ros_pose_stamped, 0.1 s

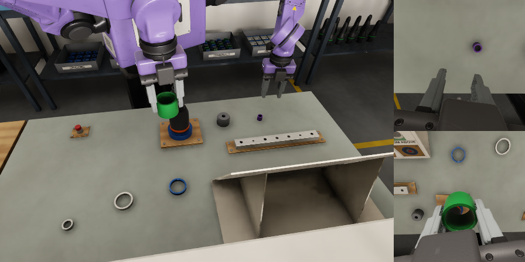R 443 -154 257, 1 0 -100, -26 -97 0, 49. L 410 254 92, 0 0 -100, -57 -82 0, 42. Base. Camera 838 -314 601, -59 36 -72, 53 85 -2
right_pose: {position: {x: 0.4434, y: -0.1535, z: 0.2570}, orientation: {x: 0.992, y: -0.129, z: 0.004, w: 0.002}}
right_gripper: {position: 0.0488}
left_pose: {position: {x: 0.4099, y: 0.2541, z: 0.0916}, orientation: {x: 0.954, y: -0.300, z: 0.000, w: 0.001}}
left_gripper: {position: 0.0422}
base: {forward: 0.0000, left: 0.0000, turn_left: 0.000}

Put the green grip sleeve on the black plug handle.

right_pose: {position: {x: 0.3940, y: -0.1185, z: 0.2689}, orientation: {x: 0.992, y: -0.129, z: 0.000, w: 0.001}}
right_gripper: {position: 0.0389}
left_pose: {position: {x: 0.4100, y: 0.2540, z: 0.0916}, orientation: {x: 0.954, y: -0.300, z: 0.000, w: 0.001}}
base: {forward: 0.0001, left: 0.0000, turn_left: 0.000}
